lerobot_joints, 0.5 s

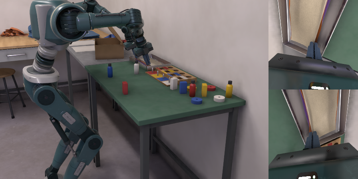R joints 93 10 -115 75 -102 60 -14, 573 -27 821, 34 -1 -94, 94 -6 34, 2. L joints 99 27 -124 83 83 -50 -32, 589 162 822, 34 -1 -94, -94 5 -34, 2. Torso joints 351. Base. Camera -304 -1641 1305, 41 85 -34, 90 -44 -1
{"right_j1.pos": 92.5, "right_j2.pos": 9.7, "right_j3.pos": -115.1, "right_j4.pos": 75.3, "right_j5.pos": -101.7, "right_j6.pos": 59.8, "right_j7.pos": -14.0, "right_grip.pos": 2, "left_j1.pos": 98.6, "left_j2.pos": 27.1, "left_j3.pos": -124.0, "left_j4.pos": 82.8, "left_j5.pos": 83.2, "left_j6.pos": -49.5, "left_j7.pos": -31.8, "left_grip.pos": 2, "t1.pos": 350.8, "forward.pos": 0.0, "left.pos": 0.0, "turn_left.pos": 0.0}

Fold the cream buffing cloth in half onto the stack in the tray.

{"right_j1.pos": 92.6, "right_j2.pos": 10.0, "right_j3.pos": -115.2, "right_j4.pos": 76.1, "right_j5.pos": -102.1, "right_j6.pos": 59.9, "right_j7.pos": -13.3, "right_grip.pos": 9, "left_j1.pos": 98.8, "left_j2.pos": 27.4, "left_j3.pos": -124.3, "left_j4.pos": 83.5, "left_j5.pos": 82.8, "left_j6.pos": -49.3, "left_j7.pos": -31.3, "left_grip.pos": 16, "t1.pos": 351.0, "forward.pos": 0.1, "left.pos": 0.2, "turn_left.pos": 0.0}
